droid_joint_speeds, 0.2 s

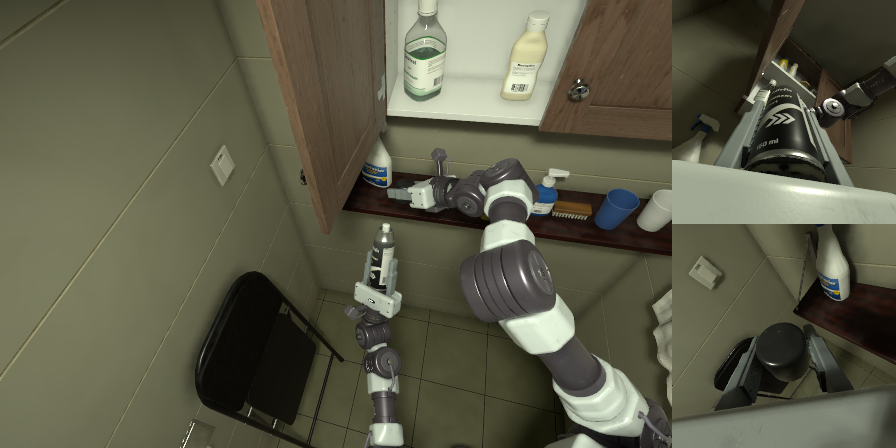R joints 138 -10 115 101 64 -14 21, 654 -385 1313, 85 -1 -53, -20 -93 -30, 49. L joints 45 -15 -51 59 20 49 -115, 581 -224 1278, 20 -47 86, -98 -9 18, 49. Torso joints 779. Camera 292 116 2020, 47 -37 -80, -74 -66 -13

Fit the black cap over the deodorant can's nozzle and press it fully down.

[0.41, -0.06, 0.14, -0.04, 0.30, 0.42, 0.14, 0.56, 0.00, 0.00, 0.00, 0.00, 0.00, 0.01, 0.00, 0.62, 0.002]
